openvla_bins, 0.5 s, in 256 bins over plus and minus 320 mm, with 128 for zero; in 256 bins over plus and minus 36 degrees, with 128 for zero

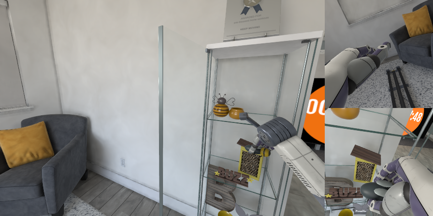R 407 178 591, -7 77 64, 81 -33 49, 33, tips 15 22 124, 21 69 125, 4 70 125, -12 66 122, -27 75 109. L -573 423 293, -28 72 63, 85 50 -19, 17, tips 69 -88 86, 30 -116 117, 6 -124 124, -19 -116 119, -43 -99 102. Base. Head -20 12. Camera 1444, 0 -98 -20

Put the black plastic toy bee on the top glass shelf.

150 88 125 128 144 132 48 128 128 128 128 128 128 128 128 128 128 128 128 128 128 128 128 128 128 128 128 128 44 128 128 128 128 128 128 128 128 128 128 128 128 128 128 128 128 128 128 128 128
